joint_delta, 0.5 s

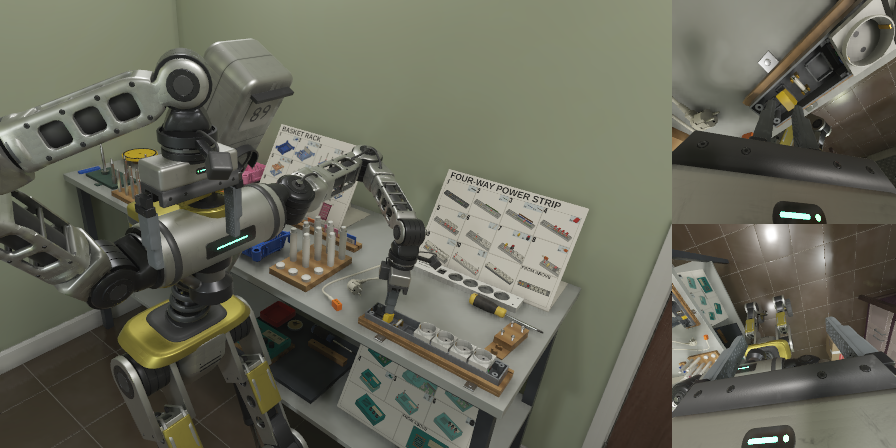R joints 164 40 -115 96 -33 112 -125, 282 -192 471, 0 0 -100, 0 -100 0, 110. L joints 63 97 -78 130 90 -79 68, 260 364 66, -9 -7 -99, 57 -82 1, 24. Torso joints 376. Base. Camera 775 -522 793, -55 70 -45, 77 64 5

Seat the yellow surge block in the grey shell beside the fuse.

L484553493459614590789500 B500500500
